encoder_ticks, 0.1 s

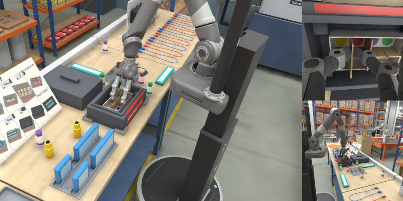R joints 12 33 40 135 -47 26 -47, 386 188 105, -2 11 -99, -22 97 11, 0, tips 0 -13 175, 30 101 174, 0 8 178, -30 94 176. Torso joints 904. Base. Camera -308 1117 965, 39 -69 -61, -81 -57 12
2179,2423,2504,3588,1510,2339,1511,0,0,-13,175,30,101,174,0,8,178,-30,94,176,904,0,0,2048

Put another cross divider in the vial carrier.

2200,2437,2509,3590,1513,2319,1501,0,0,-5,172,30,107,170,0,-6,172,-30,94,176,904,0,0,2048
